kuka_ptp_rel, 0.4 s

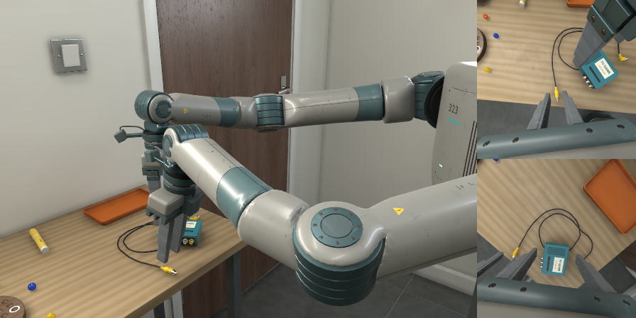R joints 81 17 -67 59 -108 103 47, 768 -156 884, -1 0 -100, -14 -99 0, 99. L joints 77 11 -70 74 -114 89 -154, 746 -13 858, 22 -14 -97, -53 -85 0, 30. Torso joints 617. Camera 636 669 1308, -6 -94 -34, -100 7 -2

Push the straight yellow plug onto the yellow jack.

R: PTP_REL {A1 -0.12, A2 0.00, A3 -0.05, A4 -0.10, A5 -0.06, A6 -0.15, A7 -0.09}
L: PTP_REL {A1 -0.09, A2 -0.07, A3 -0.10, A4 -0.25, A5 -0.05, A6 -0.20, A7 -0.14}
